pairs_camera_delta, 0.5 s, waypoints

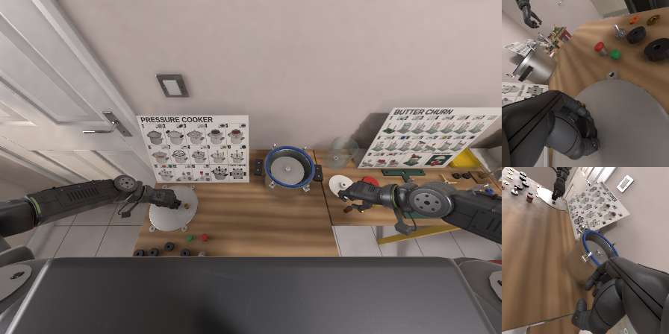R 315 118 541, 0 53 85, -76 -55 35, 8, tips 15 25 91, 14 54 92, 5 36 62, -8 33 55, -18 33 50. L -326 163 697, 0 46 89, -100 0 0, 18, tips 13 -21 104, 20 -52 105, 5 -52 105, -8 -35 48, -18 -34 43. Base. Head 0 58. Camera 695, 0 -53 -85

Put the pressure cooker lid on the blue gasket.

R: position x=+0 y=+0 z=+0 grip=+1 thumb thumb_x=+0 thumb_y=+0 thumb_z=+0 index index_x=+0 index_y=+0 index_z=+0 middle middle_x=+0 middle_y=+0 middle_z=+0 ring ring_x=+0 ring_y=+0 ring_z=-1 little little_x=-1 little_y=+0 little_z=-1 | L: position x=+5 y=-15 z=-19 rotation rx=+0.1 ry=-0.1 rz=+0.0 grip=-15 thumb thumb_x=+0 thumb_y=-12 thumb_z=-3 index index_x=-1 index_y=+5 index_z=-1 middle middle_x=+0 middle_y=+9 middle_z=-4 ring ring_x=-1 ring_y=-1 ring_z=-1 little little_x=+0 little_y=+0 little_z=+0 | base forward=+0 left=+0 turn_left=+0.0
